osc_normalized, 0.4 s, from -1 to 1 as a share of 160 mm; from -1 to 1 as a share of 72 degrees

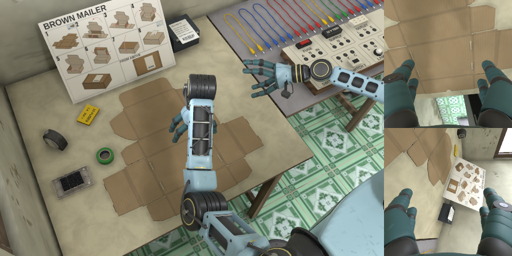R 609 -161 159, 59 72 -37, 24 29 93, 112, tips 19 -66 131, 19 66 131, -19 66 131, -19 -66 131. L 547 108 153, 5 4 -100, -25 -97 -5, 110, tips 19 63 132, 19 -63 132, -19 -63 132, -19 63 132. Base. Camera 94 435 1098, 42 -30 -86, -53 -85 3

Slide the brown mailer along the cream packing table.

[0.000, 0.000, 0.000, 0.000, 0.000, 0.000, -1.00, 0.000, 0.000, 0.000, 0.000, 0.000, 0.000, 0.000, 0.000, 0.000, 0.000, 0.000, 0.000, -0.181, 0.055, -0.017, 0.061, -0.069, -0.450, -0.77, 0.000, -0.030, 0.003, 0.000, 0.036, 0.000, 0.000, 0.036, 0.000, 0.000, -0.036, 0.000, 0.000, 0.000, 0.000]
